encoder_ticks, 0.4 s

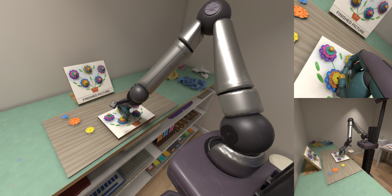R joints 15 47 45 119 -118 38 114, 497 168 57, 0 0 -100, 99 10 0, 2, tips 17 34 106, 18 57 108, 7 45 63, -10 43 56, -22 41 51. Torso joints 743. Base. Camera -3 366 542, 69 -47 -56, -51 -86 9
2213,2580,2565,3404,709,2481,3342,2,17,34,106,18,57,108,7,45,63,-10,43,56,-22,41,51,743,0,0,2048

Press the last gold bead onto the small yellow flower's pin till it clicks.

2210,2598,2561,3402,685,2490,3357,0,21,56,92,24,35,92,7,45,62,-10,43,57,-21,41,52,743,0,0,2048
